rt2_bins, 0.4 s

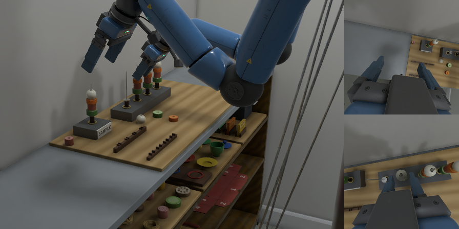R 575 -331 143, 56 -12 -82, -21 -98 0, 42. L 550 117 308, 49 -10 -87, -21 -98 0, 94. Base. Camera 108 1289 651, 20 -91 -36, -97 -22 2

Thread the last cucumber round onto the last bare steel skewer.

0 91 149 88 128 128 139 130 128 128 128 128 128 128 0 128 128 128
